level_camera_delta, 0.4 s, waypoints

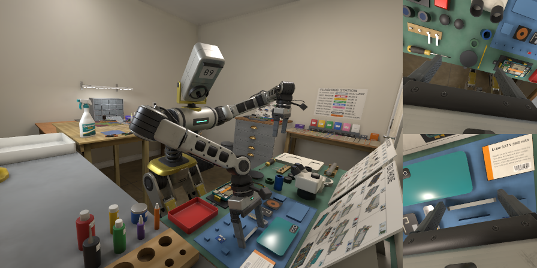R 177 408 492, 25 94 -23, -68 0 -73, 108. L 391 172 897, 0 100 0, -65 0 -76, 110. Base. Camera 430, 1 22 98, 100 -6 0

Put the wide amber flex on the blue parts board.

R500474525505512500460 L500500500 B500500500
